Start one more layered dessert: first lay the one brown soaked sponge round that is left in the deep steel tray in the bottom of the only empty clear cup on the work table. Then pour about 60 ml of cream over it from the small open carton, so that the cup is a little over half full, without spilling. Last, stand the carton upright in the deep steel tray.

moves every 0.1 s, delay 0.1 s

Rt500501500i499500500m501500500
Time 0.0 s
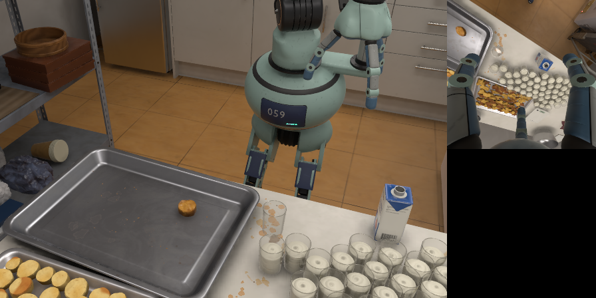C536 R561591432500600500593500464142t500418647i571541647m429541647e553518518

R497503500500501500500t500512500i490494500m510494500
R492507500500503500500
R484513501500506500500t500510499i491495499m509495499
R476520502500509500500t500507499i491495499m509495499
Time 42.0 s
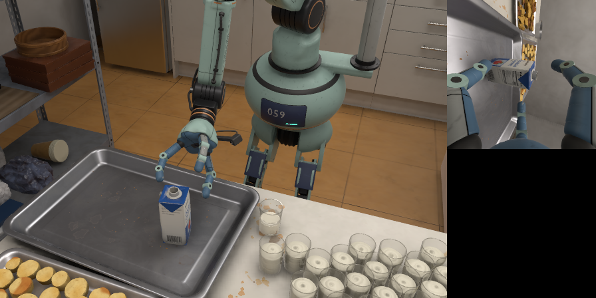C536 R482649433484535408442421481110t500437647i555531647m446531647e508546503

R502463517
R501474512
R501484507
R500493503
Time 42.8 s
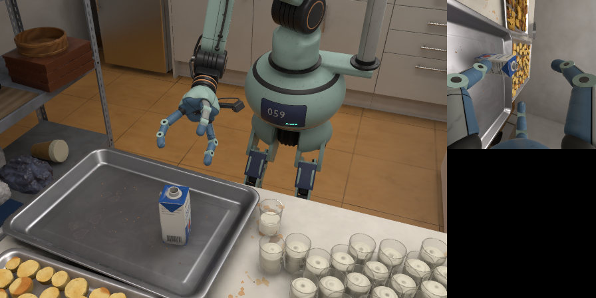C536 R483634441484535408442421480110t500437647i555531647m446531647e515531515

hold
hold
hold
hold
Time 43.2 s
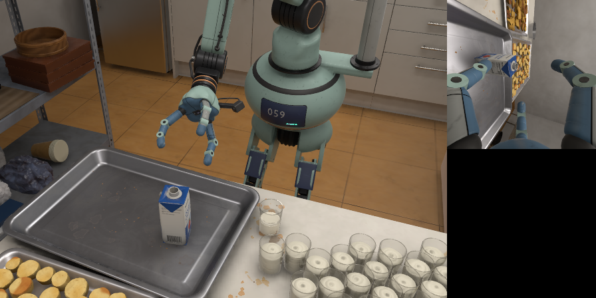C536 R483634441484534408442421481110t500437647i555531647m446531647e515531515

hold
hold
hold
hold
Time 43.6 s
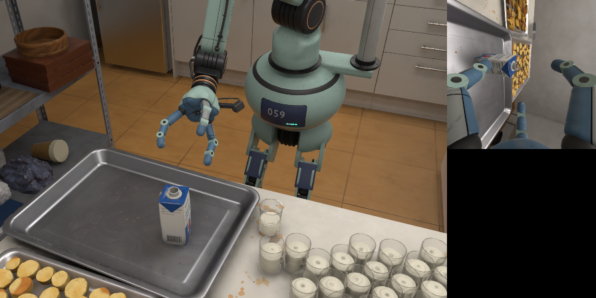C536 R483634441484534408442421481110t500437647i555531647m446531647e515531515

hold
hold
hold
hold
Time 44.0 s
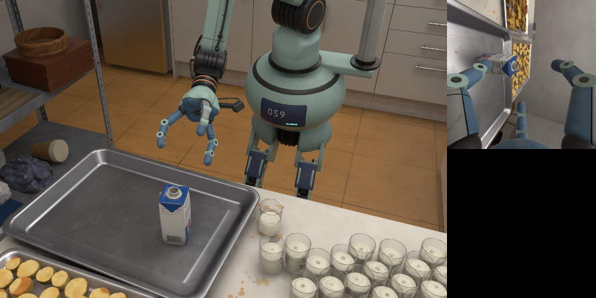C536 R483634441484534408442421481110t500437647i555531647m446531647e515531515

done
